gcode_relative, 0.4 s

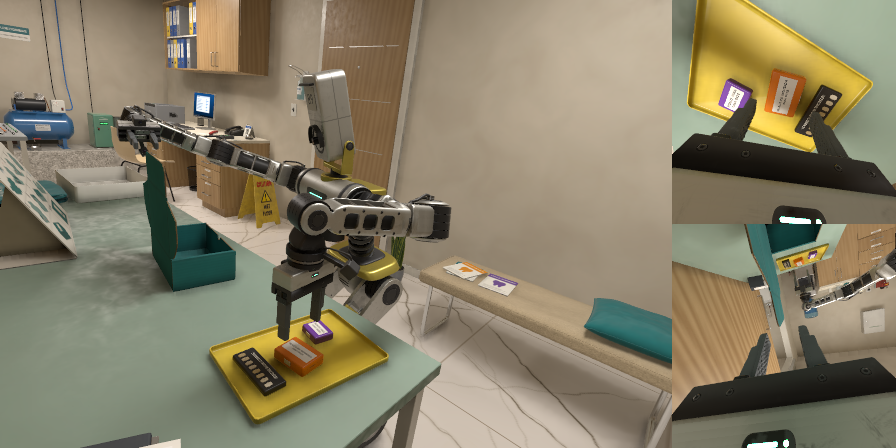R 571 -191 308, -2 97 -25, -100 -2 0, 41. L 436 479 87, 0 0 -100, 96 29 0, 74. Base. Camera 748 975 476, -57 -76 -31, -82 57 10

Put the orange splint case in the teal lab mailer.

T2 G91 G1 X-1.2 Y1.2 Z-20.0 A0.0 B0.0 C-0.7 S73.9
